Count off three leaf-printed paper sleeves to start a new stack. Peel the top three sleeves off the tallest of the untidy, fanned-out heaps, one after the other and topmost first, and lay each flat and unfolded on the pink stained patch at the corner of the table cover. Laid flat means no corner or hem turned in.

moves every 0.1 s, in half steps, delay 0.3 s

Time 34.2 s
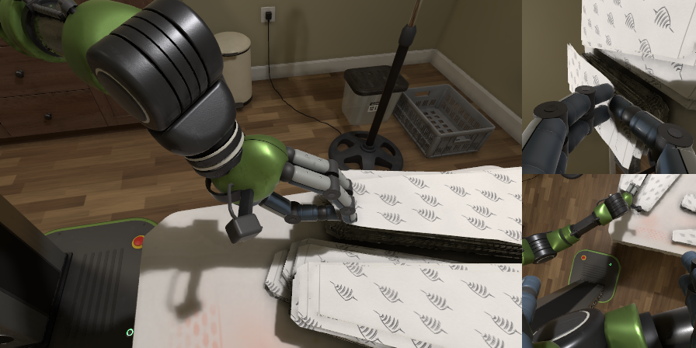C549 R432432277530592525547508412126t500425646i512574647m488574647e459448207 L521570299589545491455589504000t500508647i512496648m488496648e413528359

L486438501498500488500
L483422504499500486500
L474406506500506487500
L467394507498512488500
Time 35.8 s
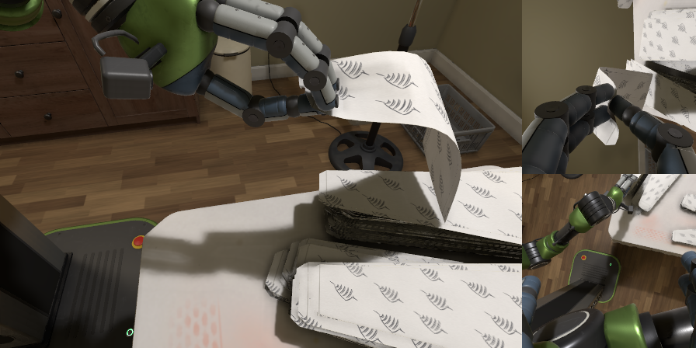C549 R432432277530592525547508412126t500425646i512574647m488574647e459448207 L509533300593529478472596507000t500508647i512496648m488496648e403533365

hold
hold
hold
hold
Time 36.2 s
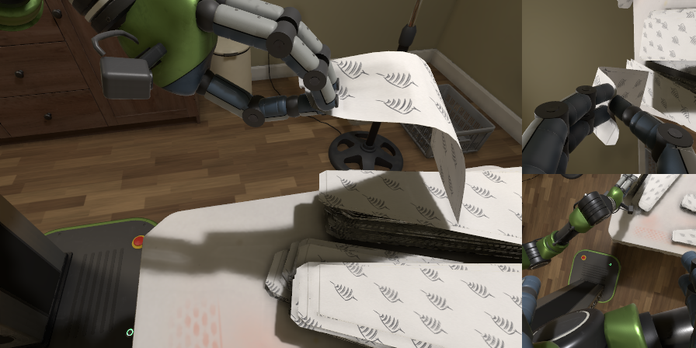C549 R432432277530592525547508412126t500425646i512574647m488574647e459448207 L509533300593529478472596507000t500508647i512496648m488496648e403533365

hold
hold
hold
hold
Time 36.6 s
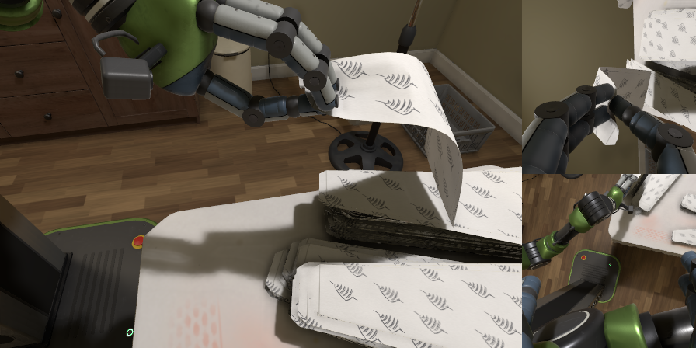C549 R432432277530592525547508412126t500425646i512574647m488574647e459448207 L509533300593529478472596507000t500508647i512496648m488496648e403533365

hold
hold
hold
L490498500500508500500
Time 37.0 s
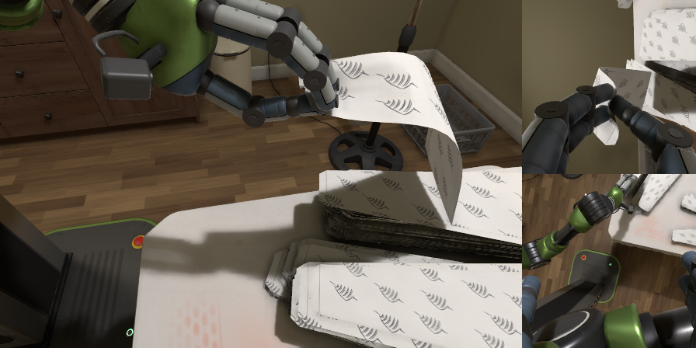C549 R432432277530592525547508412126t500425646i512574647m488574647e459448207 L509533300593529478472596507000t500508647i512496648m488496648e403533365

L483496498499516498500
L473496499499528498500
L466494497497536497500
L461494496497544497500
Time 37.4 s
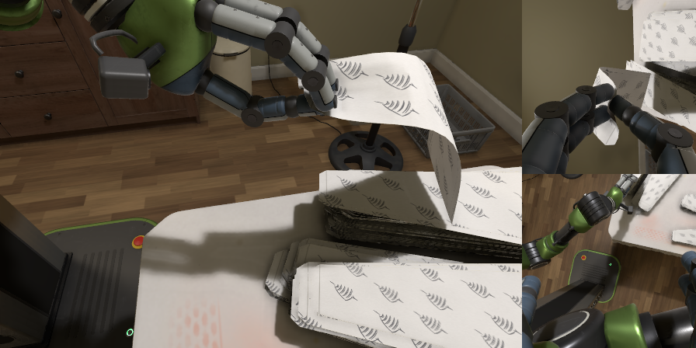C549 R432432277530592525547508412126t500425646i512574647m488574647e459448207 L509533300593529476472596507000t500508647i512496648m488496648e403533365

L459494495497546497500
L459496495499546496500
L459496495498546494500
L459500495496546495500
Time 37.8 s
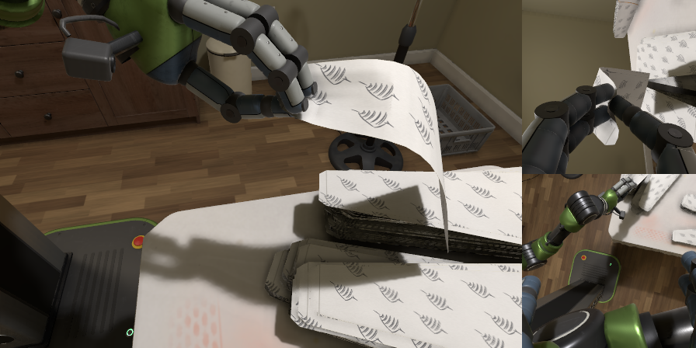C549 R432432277530592525547508412126t500425646i512574647m488574647e459448207 L503532298586528456475596512000t500508647i512496648m488496648e399535370

L459502495497548497500
L458506493500548497500
L460510492503548500500
L458516490504546502500
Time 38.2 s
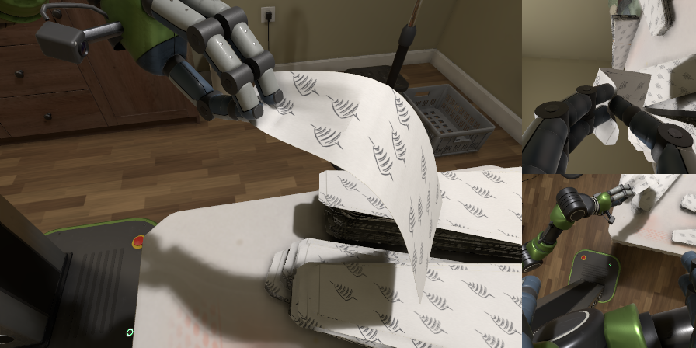C549 R432432277530592525547508412126t500425646i512574647m488574647e459448207 L496532297571525434481597517000t500508647i512496648m488496648e396537375

L460520492505546503500
L461524490505546503500
L462528492505546503500
L464534491507546502500
